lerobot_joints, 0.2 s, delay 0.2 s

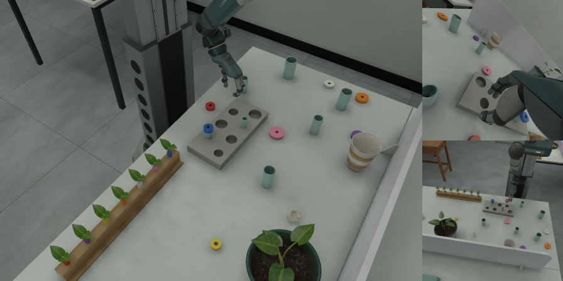R joints 6 94 127 -78 0, 308 -11 108, 0 0 -100, 99 -11 0, 41, tips 15 19 124, 23 75 125, 6 75 125. Torso joints 936. Base. Camera 918 -742 938, -45 46 -76, 72 70 0
{"j1.pos": 6.1, "j2.pos": 93.9, "j3.pos": 126.7, "j4.pos": -77.6, "j5.pos": 0.0, "grip.pos": 43, "thumb_x.pos": 14.7, "thumb_y.pos": 18.9, "thumb_z.pos": 124.2, "index_x.pos": 23.4, "index_y.pos": 74.6, "index_z.pos": 125.5, "middle_x.pos": 6.0, "middle_y.pos": 75.1, "middle_z.pos": 124.9, "t1.pos": 936.4, "forward.pos": 0.0, "left.pos": 0.0, "turn_left.pos": 0.0}

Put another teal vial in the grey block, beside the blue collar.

{"j1.pos": -11.9, "j2.pos": 95.8, "j3.pos": 126.8, "j4.pos": -79.5, "j5.pos": 0.5, "grip.pos": 43, "thumb_x.pos": 14.9, "thumb_y.pos": 19.2, "thumb_z.pos": 124.1, "index_x.pos": 23.4, "index_y.pos": 74.7, "index_z.pos": 125.4, "middle_x.pos": 6.0, "middle_y.pos": 75.1, "middle_z.pos": 124.8, "t1.pos": 936.4, "forward.pos": 0.0, "left.pos": 0.0, "turn_left.pos": 0.0}
